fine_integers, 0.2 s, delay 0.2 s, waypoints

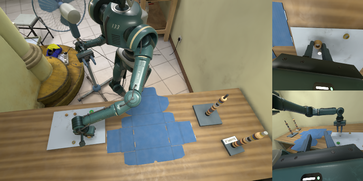R 302 -14 243, 12 99 0, 99 -12 1, 42. L 558 318 51, 1 0 -100, 73 -68 0, 27. Base. Camera 501 693 967, -35 -41 -84, -77 63 1
30171,-1438,24349,-12890,-11535,-13027,4225,55833,31771,5059,-28818,-12480,-97,2722,0,0,0

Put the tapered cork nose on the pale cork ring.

30081,-1424,24408,-12921,-11477,-13085,4225,54934,32140,15060,-27568,-14533,-620,2467,-26,2,2
